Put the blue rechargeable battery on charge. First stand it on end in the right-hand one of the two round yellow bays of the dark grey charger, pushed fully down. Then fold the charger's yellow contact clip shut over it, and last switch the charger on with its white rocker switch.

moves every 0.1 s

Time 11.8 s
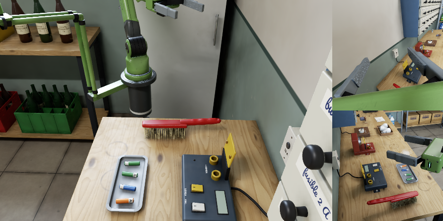C537 R516556454565507424424499435104

hold
R499501498502501499500
R497503494504501497500
R493508487509503493500
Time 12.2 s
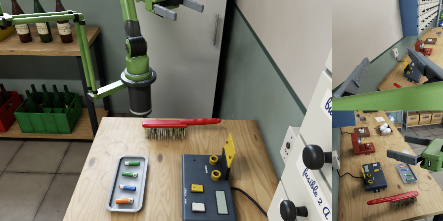C537 R516557452564508424424504436104

R488513480515505488500
R484518471522507483500
R480524464529508478500
R477529461533508475500
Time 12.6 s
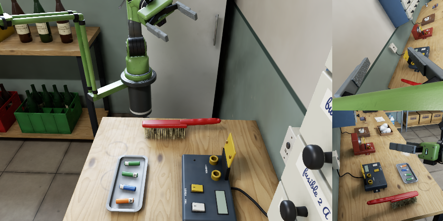C537 R508566440560518422425545452104

R476532460536508473460
R477535461537508473460
R479535462538508473460
R480536463538507474460
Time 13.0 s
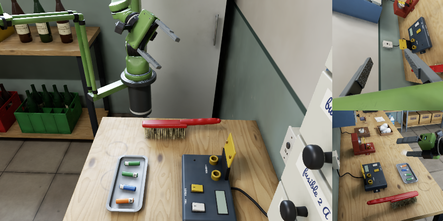C537 R499580423563534430448586496078

R480537464539507475460
R480540464540507476460
R479542464541507477462
R479543465540507480500
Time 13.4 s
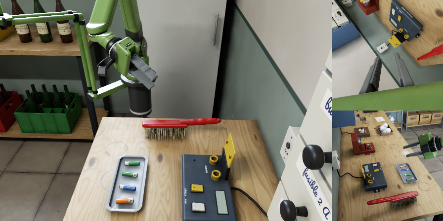C537 R490597408572547448481584550026

R479545464540507484500
R480547464539507488500
R479547465536507491500
R479549465534508495500
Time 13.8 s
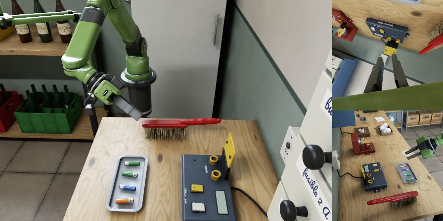C537 R481617393577557470499547588022

R478550466532509499500
R478549467528510503500
R480546468523510506500
R483541471518510507500
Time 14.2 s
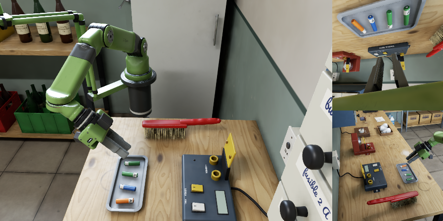C537 R472638380571569486510510599022

R485535475513510508500
R488525481508508507500
R493516487504506505500
R496509493502504502500
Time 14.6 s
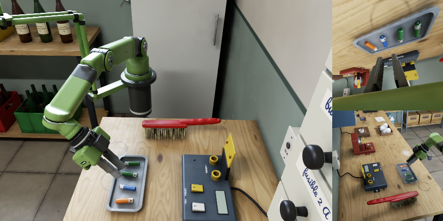C537 R468648374563576487520500598022

hold
hold
hold
hold
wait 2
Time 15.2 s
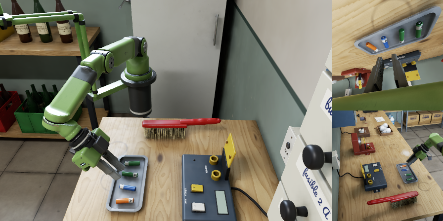C537 R467648373563576487521500598022

hold
R500504499
R501509499
R503518499
R504524500
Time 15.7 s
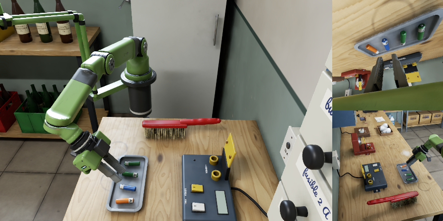C537 R468652373563576487521500598022

R503525500
R502520499500500501500
R502515499
R501510500
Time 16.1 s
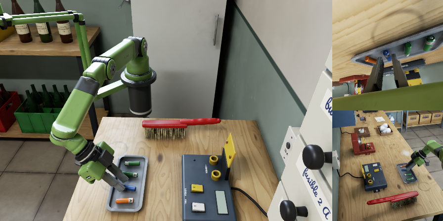C537 R469661373563577487521500598022

R500507500
R500504500
hold
hold
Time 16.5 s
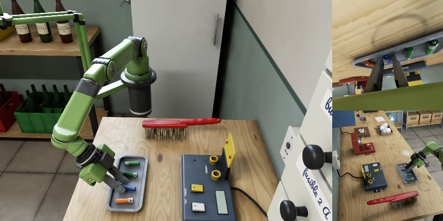C537 R469663373563577487521500598022

hold
R500500500500500500478
hold
hold
hold
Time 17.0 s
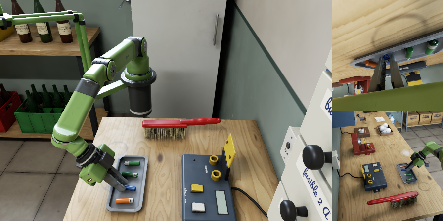C537 R469663373562577487521500598012

hold
hold
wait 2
R501494500
R502487500499499500500
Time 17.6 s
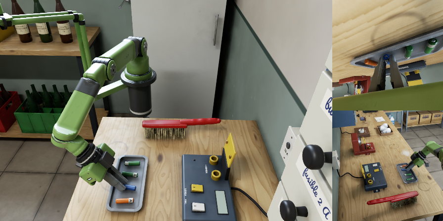C537 R469661373563577487521500598012

R506478500495495500500
R512473500490490499500
R519476500484485499500
R525481500479480500500
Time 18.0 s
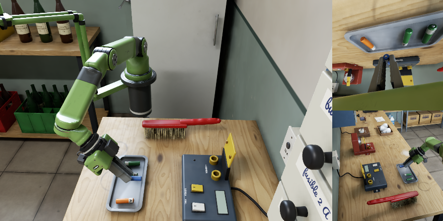C537 R475651373565574484504518598012

R531484500473476502500
R535485500468473503500
R536486501465472505500
R537487501465473507500
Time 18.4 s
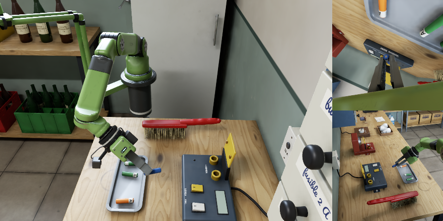C537 R490645373568569477467558574012

R537488501464473509500
R536489501464473511500
R535491502465473513500
R535492502465474514500
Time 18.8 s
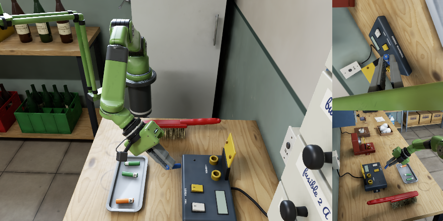C537 R505641373567567468436574520012

R536493502465474515500
R535495502466474516500
R534497503467474517500
R534497503467475518500
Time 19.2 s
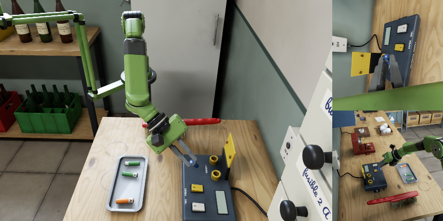C537 R520639374565565461424552461012

R533498503468475519500
R530500503471477518500
R525501503476481515500
R519501503482485512500
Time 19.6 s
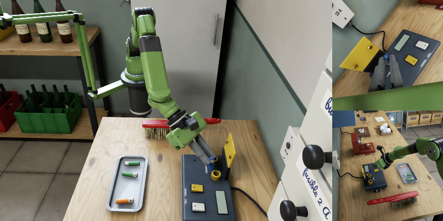C537 R532639375561564454434511426012

R512500501488490509500
R507500501494495505500
R503500500497498502500
hold
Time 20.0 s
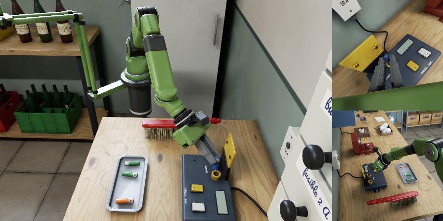C537 R535639375560564453439500421012

hold
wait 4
R501503500
R502506500
R503510500
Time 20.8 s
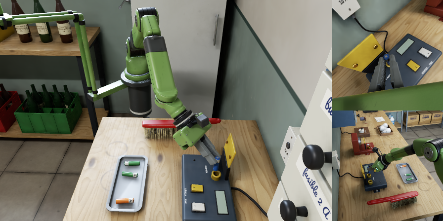C537 R535640375560564453439500421012

R503513500
R502515500
R501515500
R500517501
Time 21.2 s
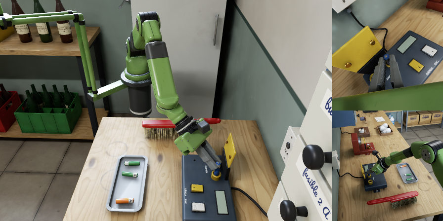C537 R536646375561564453439500421012

R499518501
R499516501
R499513501
hold
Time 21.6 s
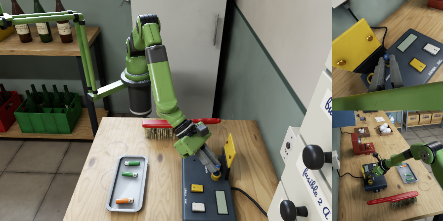C537 R536648375561563452439500421012

R499511501
R499507501
R499503501
hold
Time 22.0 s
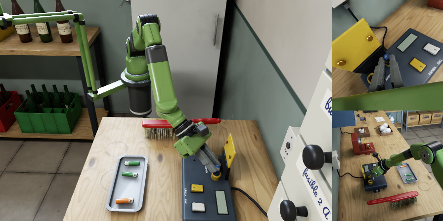C537 R536648375561563453439500421012

R499502501
hold
hold
R499502501500500501513
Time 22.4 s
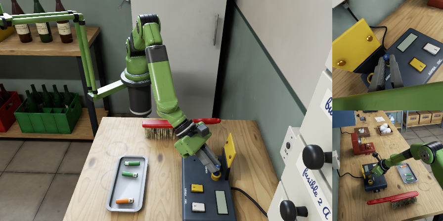C537 R536648375561564453439500421012

hold
hold
hold
hold
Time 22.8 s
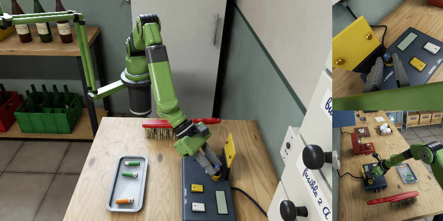C537 R536649375560564453439499421025

hold
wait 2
R499495500
R496488500
R492478501501499499500
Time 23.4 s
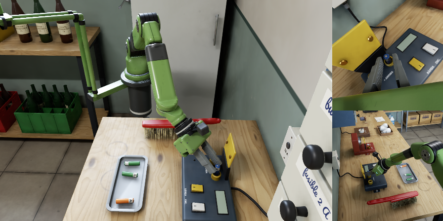C537 R535646375560564453439499421025

R491467502
R497458503501497500500
R509455506502494501500
R524463507503491503475
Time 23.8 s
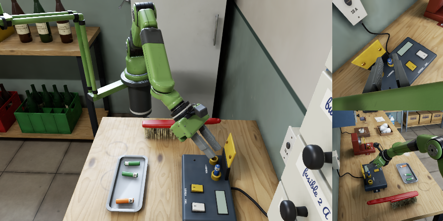C537 R535630377563565457443501418025

R538476507504490506500
R541493506503492506500
R535506504502495505500
R522512502501497503500
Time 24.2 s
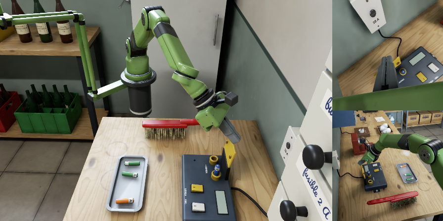C537 R550625379561572467453500412000

R511511501
R504507500
R501503499
hold
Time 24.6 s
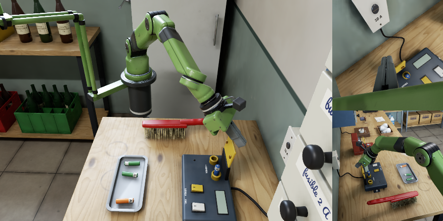C537 R553628379561572468454500411000

R500500500
hold
R498500500
R495501500
R489502500
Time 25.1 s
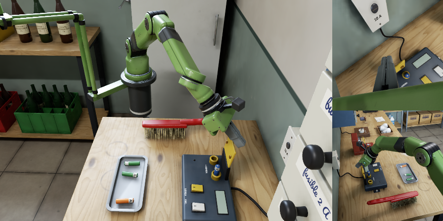C537 R552629379561572468454500411000

R482502501
R477504501
R475507501
R476512501
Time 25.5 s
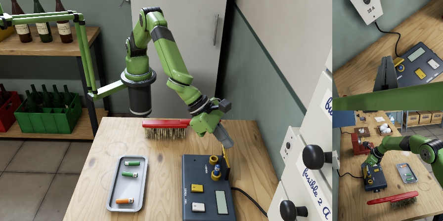C537 R543630380561572468454500411000

R478517501
R484519501
R490520500
R495517500
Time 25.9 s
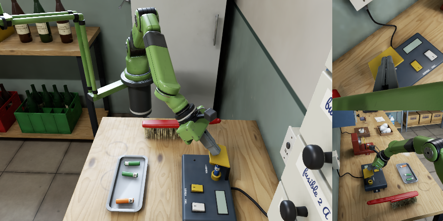C537 R536638380561572468454500411000

R498514500
R499510500
R499510500
R499510500
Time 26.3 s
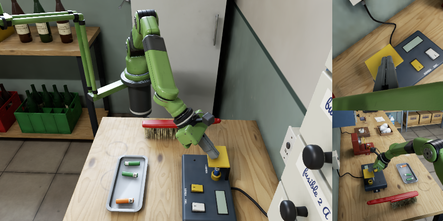C537 R536640380562572468454500411000

hold
hold
R499505500
R498499499
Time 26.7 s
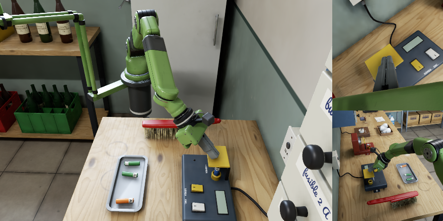C537 R536640380562572468454500411000

R495493492500502501500
R491488482499504500500
R486491470500507499500
R480498459500510499500
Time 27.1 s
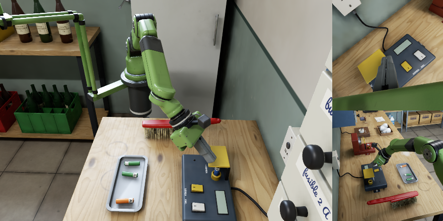C537 R531637371559572463447500415000

R477510452500511499500
R476519451500511499500
R480525459500510500500
R485525468499508500500
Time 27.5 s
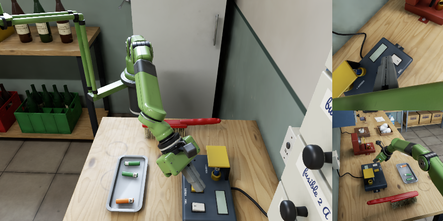C537 R522645352554572455435501424000

R491523479498505500500
R494520489499503500500
R498517495
R500514498
